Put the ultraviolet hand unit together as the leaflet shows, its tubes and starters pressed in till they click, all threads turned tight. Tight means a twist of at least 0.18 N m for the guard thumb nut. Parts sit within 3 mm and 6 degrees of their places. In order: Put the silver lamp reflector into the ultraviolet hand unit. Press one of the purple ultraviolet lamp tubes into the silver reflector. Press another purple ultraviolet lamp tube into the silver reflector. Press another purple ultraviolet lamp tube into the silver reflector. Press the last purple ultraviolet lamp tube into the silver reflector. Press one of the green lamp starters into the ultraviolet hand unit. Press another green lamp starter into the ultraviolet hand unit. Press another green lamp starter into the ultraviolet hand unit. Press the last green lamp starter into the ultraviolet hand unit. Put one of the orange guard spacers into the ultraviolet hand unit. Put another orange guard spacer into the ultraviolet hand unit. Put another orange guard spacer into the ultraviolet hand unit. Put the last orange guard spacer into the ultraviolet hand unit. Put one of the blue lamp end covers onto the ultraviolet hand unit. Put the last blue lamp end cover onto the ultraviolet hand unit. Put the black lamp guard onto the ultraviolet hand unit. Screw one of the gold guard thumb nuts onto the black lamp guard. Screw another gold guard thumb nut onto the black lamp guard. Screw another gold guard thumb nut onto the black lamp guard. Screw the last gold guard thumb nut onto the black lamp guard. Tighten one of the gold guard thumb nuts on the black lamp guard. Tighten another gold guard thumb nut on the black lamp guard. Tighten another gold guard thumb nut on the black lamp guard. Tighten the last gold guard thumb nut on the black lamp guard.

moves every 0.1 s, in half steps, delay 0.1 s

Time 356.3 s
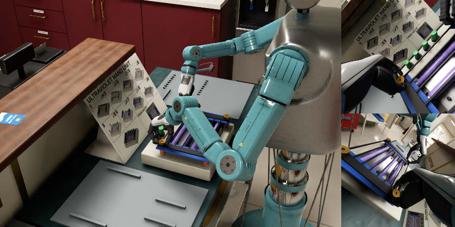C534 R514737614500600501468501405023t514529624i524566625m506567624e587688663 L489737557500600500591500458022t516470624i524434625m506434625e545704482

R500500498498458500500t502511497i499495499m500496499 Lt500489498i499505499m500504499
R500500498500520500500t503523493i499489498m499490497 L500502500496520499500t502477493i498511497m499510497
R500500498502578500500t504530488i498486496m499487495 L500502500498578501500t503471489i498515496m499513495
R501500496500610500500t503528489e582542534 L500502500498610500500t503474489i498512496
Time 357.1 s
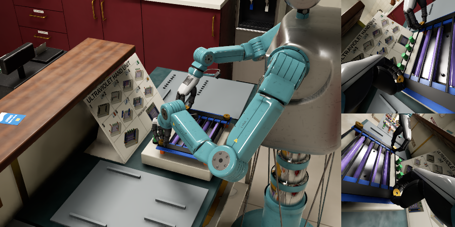C534 R514737614501600501415501448017t514532624i524563625m506565624e596695662 L489737556499600499542499409018t515469624i523435625m506436624e537696474

R498500500500618502500t502513496i499496499m500495498 L500502500500616498500t501485495i499507498
R498500500500620500500t503509497i499497499m500496498 L500502500500618498500t501487496i499506498m500504498
R498500501502622500500t502509498m500496499e473534395 L501502502500622498500t500489497m500504499
R500498502502604500500t501505499i500498500m500497500 L501500502500606498500t500493498i499504499m500503499
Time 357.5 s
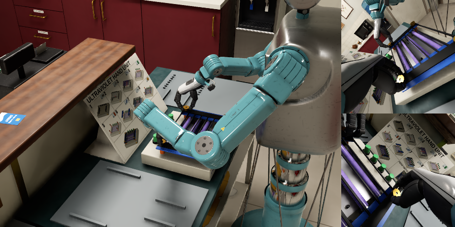C534 R514737614500600499404500529019t515531624i524564625m506566625e599706647 L488737556500600499461499408019t515469624i524435625m506435624e525688481

R500498502502558500500t500501500i500499500m500499500 L501498502500558500500t500499500i500501500m500501500
R502498500502502499500t499500500i500501500m500501500 L504498501500502500500t500501500i500499500m500499500
R502498500502448499500t500500499i500502500m500502500 L504498499500448500500i500499500m500498500
R501498502500412500500t500499500i500502500m500503500 L502500499500412500500t500501499i500498500m500497500
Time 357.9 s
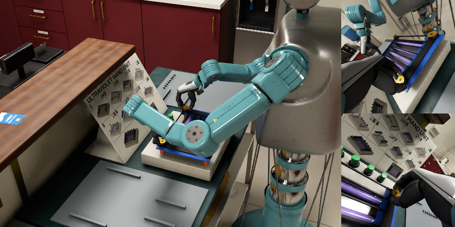C534 R514737614500600500416500554021t514530624i524565625m507567625e595708636 L489737557500600500437500422022t515472624i524435625m506435625e519685491

R501500502500394500500e522466600 L502500500500394502500i500499500m500498500
R500502502500406500500i500497500m500495500 L500500500500408500500t500498500i500503500
R500502500500448500500t501508498i499496499m500495499 L500500500502450500500t501491498i499504499m500504499
R500502498498500500500t502520494i499490498m499490497 L498502500502500500500t502477492i499510497m500511496
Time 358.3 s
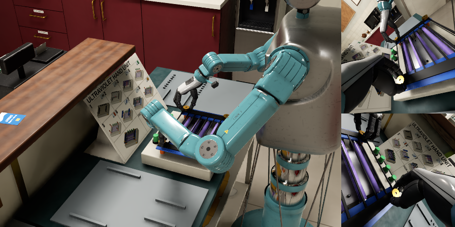C534 R514737614500600501400500493022t515528624i524566625m507566625e599703653 L489737556500600499497499400023t515471624i524434625m506433625e528689477

R500502498498552500500t503527490i498488496m499489495 L498502500500554500500t504465484i498516494m500516493
R500500498500588500500t503522492i499490497m499490496 L500500502500590500500t504467485
R498500500500604500500t504523492i498489497m500489496 L500500502500606500500t503469487
R500500500500592500500t503521493i498490497m500490496e471516415 L501500502500592498500t502471488i497514495m500513495
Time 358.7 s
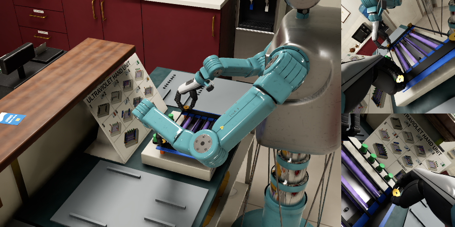C534 R514737614500600500406500533017t514532624i524564625m506565625e599706646 L488737556499600500457500410017t517467623i525436624m506435624e524687482

R500498500500554500500t503519494i498492498m500491497 L503498503499554498500t501474490i497513496m500512496
Rt503516495i499493498m500493498 Lt500477491i497512496m500510496
Rt503514496i499494498m500494498 L504500501500504500500t499480493i498511497m500508497
R502500500502500500500t503513496 Lt498482493i499509497m501507497
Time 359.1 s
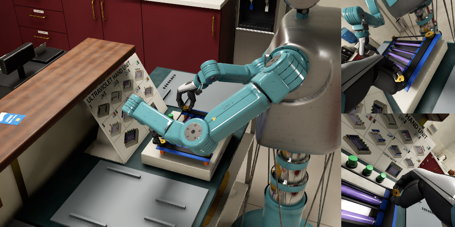C534 R514737614500600500422500562018t514531624i524564625m506565625e595708634 L488737556500600500430500428017t518468623i524435625m505436624e518685493

Rt502511497i499495499m500494498 Lt497483495i499509498m501506498
Rm500495498 Lt497484495i499508498m501505498
Rt501509498i499496499 Lt497487496i499507498
R500500500t501504499i500498499m500498499 Lt499494498i499503499m500502499
R500500500500496500500t500499500i500500499m499500500 L504500501498496500500t500500499i500499500m499500500
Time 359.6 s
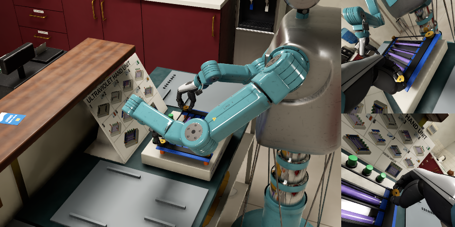C534 R514737614500600500422500562019t515531624i524564625m506566625e595708634 L488737556500600500430500428018t518468624i524435625m506436624e518685492

R500498500500464500500i500501500m500501500 L504500501498464500500t500501500i500499500m500499500
R500498500500426500500t500499500i500502500m500502500 L502498500500426500500t500501500i500498500m500498500
R502498500500400500500t500498500i500502500m500503500 L502498499500402500500i500498500m500498500
R501500502498394500500t499500500i500499500m500498500e516462598 L502500499502396500500t498501501i500500501m501500501
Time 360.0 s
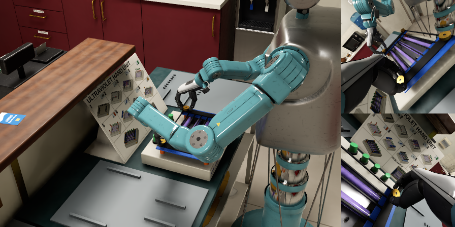C534 R514737614500600501405500532023t515529624i524566625m506567625e597707641 L489737556500600499459499409023t517472624i524433625m505434624e522686486

R500502502498426500500t500503500i499499500m500498500 L500502500502426500500i500503501m501503501
R500500502498472500500t501515496i499493499m500493498 L500500500502472500500t498501500i500504500m501499500
R500502498498530500500t503525491i498489496m500489495 L498502500500530500500t500490497i499503498m500503498
R500500498500576500500t502522492i499489497 L499502498500576500500t501481494i499506497m500507496
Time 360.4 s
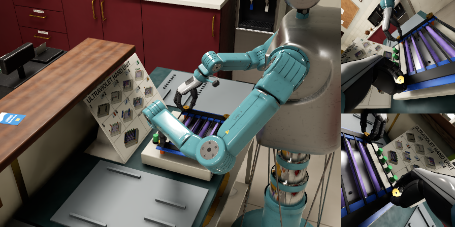C534 R514737614500600500400500493019t515531624i524565625m506566625e599702654 L489737557500600500497500400023t515472625i524436625m506434625e529689476

R498500500500600500500 L498500500500600500500t502481494i499507498m500509497
R498500500500604502500t503518494i498491498m500491497 L500498502500604500500i499507498
R500498500501574502500t502508498i499497499m500496499 L501498502500574498500t498494498i499503499m500503499
R500498500502530500500t501500500i500501500m500501500 L501498502500528498500t497502500i500500499m500498500
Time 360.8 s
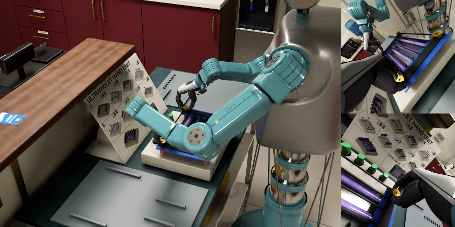C534 R514737614500600499417500556018t513532624i524564625m507566625e597708638 L488737556499600500436500424017t520468624i524436625m506436624e520686488

R500498502502472500500t501499500i500502500m500501500e505494532 L502496500500472500500t496502500i500499500m500497500
R500498502500426500500t501499500i500502500m500502500 L502496500498428501500
R500498502500402500500m500501500 L500498500498402500500
R500500500500396500500t501500500i499499500m500499500 L500502500502394500500t498502501i500499501m500500501
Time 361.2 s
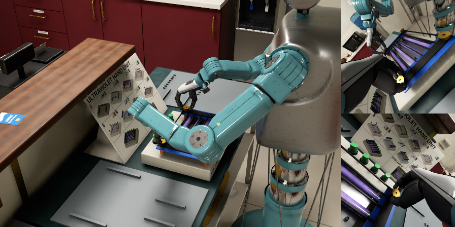C534 R514737614500600500405500532022t515529624i524566625m507568625e597707641 L489737556500600499459499409022t517471624i524434625m506433624e521686486

R501500502500426500500i499496500m500496500 L500502500502426500500i500502501m500503501
R500500502498472500500 L500500500502472500500t499497500i499500500m500500501
R498502500498528500500t500503500i500499500m500499500 L498502500500530500500t501481494i499508497m500507497
R500502498500574500500t501513496i499495498m500496498e493526441 L500502498500576500500t503470488i498513495m500512494
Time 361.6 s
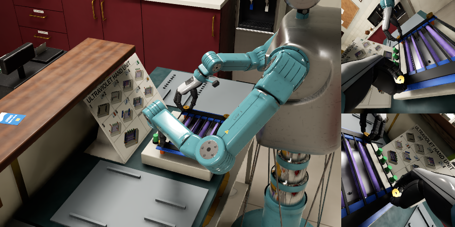C534 R514737614500600500400500494021t515529624i524565625m507565625e599702653 L489737556499600500497500400022t516471624i523434625m506434625e528688476

R500500498500600500500t502522493i499491497m499492497 L500500500500602498500t502473490i499514496
R499498498500606502500t504522492m499491496 L501498502500604498500t500476491m500511496
R500498500501574502500t505521493i499490497 L503498503500574498500t497478491
R500498500502534500500t507520494i498491498 L501498502500534500500t495480493i498511497m500509497
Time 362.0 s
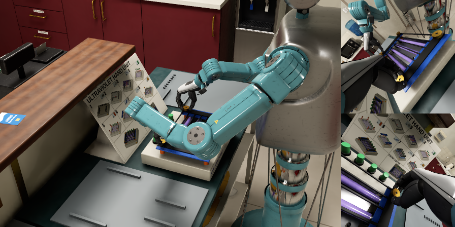C534 R514737614500600500417500556018t512532623i524564625m506565625e596708638 L488737556500600500436500423016t521467624i524437625m506436624e520685488

Rt507519494 L502498500t493482493i498509497m500507497
Rt508518495i498492498m500492497 Lt492485495i499508498m500505498
Rt507515496i498493498m500493498 Lt491487496i499506498m500504499
Rt504510498i499496499m500496499 Lt495492498i500504499m500503499
R500498500500498500500t500502500i500499500m500499500 L500498502500498500500t500498500i500501500m500501500
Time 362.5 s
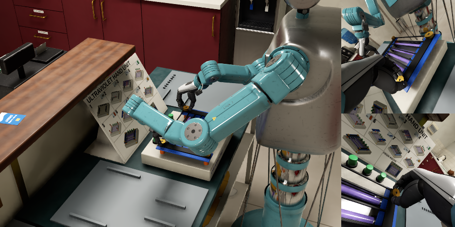C534 R514737614500600500422500562018t512531624i524564625m506565625e595708634 L489737556500600500430500429017t520468624i523437625m506436624e518684492

R500498500500482500500t499500500i500501500m500500499 L500498502500482500500t501500500i500499500m500500499
R500498502500446500500t500499500i500501500m500501500e517492558 L500498500498446500500t501501500i500498500m500499500
R500498502500412500500t500499499i500502499m500502499 L500498500500412500500t500501499i500497500m500498500
R502498500500396500500t500498499i500502500m500503500 L502500500500396500500t500501499m500498500
